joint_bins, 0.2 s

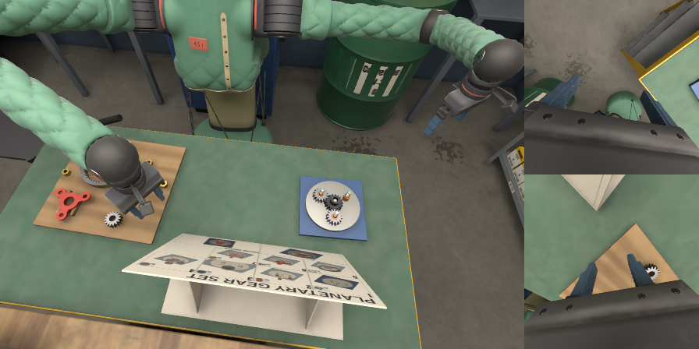R joints 121 31 -117 103 -66 75 10, 757 -78 83, 0 0 -100, 79 -62 0, 55. L joints 128 99 -103 112 -86 114 -135, 494 704 130, 0 0 -100, 50 -87 0, 110. Torso joints 480. Camera 1044 203 746, -50 -1 -86, -4 100 2

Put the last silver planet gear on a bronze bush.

129 141 124 129 125 131 117 127 128 128 128 128 128 128 128 255 127
